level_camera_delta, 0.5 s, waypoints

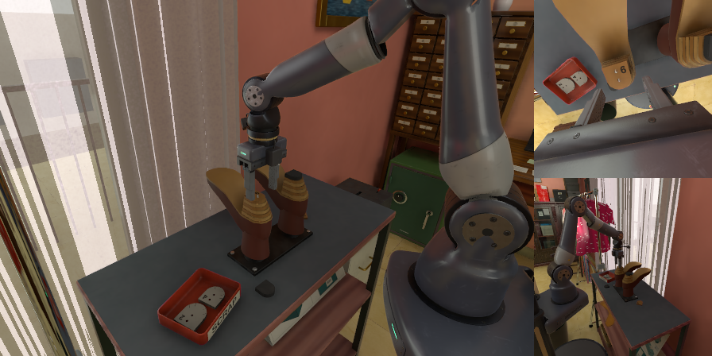R -3 351 631, 0 100 1, 70 0 71, 63. Camera 570, 1 45 89, 100 -3 0

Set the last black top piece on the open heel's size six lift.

R525578436500499500490
